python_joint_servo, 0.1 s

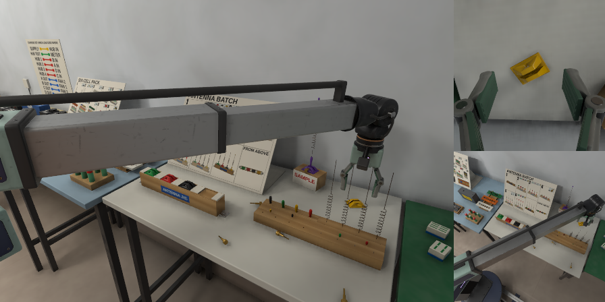R joints -57 87 271 297 0 -87 -38, 610 860 66, 0 0 -100, -100 -8 0, 67. Torso joints 652. Base. Camera 665 128 476, -52 75 -41, 83 56 -2
arm.servo_j([-0.993, 1.524, 0.271, 0.297, -0.001, -1.525, -0.660])
arm.gripper.move(0.067)
torso.move(0.652)
base.move(0.000, 0.000, 0.000)

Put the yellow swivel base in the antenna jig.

arm.servo_j([-0.995, 1.523, 0.271, 0.297, -0.005, -1.519, -0.629])
